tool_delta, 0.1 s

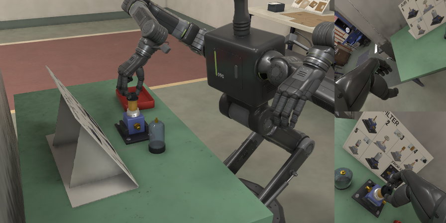R -123 494 1114, 1 100 1, -85 1 -53, 20, tips 15 30 124, 24 64 126, 6 64 125, -10 41 57, -21 41 52. L 298 410 767, 0 100 0, 82 0 57, 52, tips 15 -13 124, 21 -80 125, 4 -80 125, -12 -81 122, -28 -83 109. Base. Camera 652, 0 45 89, 100 0 0

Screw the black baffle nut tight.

R500501500500500562485t502514496i499492498m500494498r499501499l500500500 L500500500500500500501t501500500i500500500m500500500r500501500 B500500500
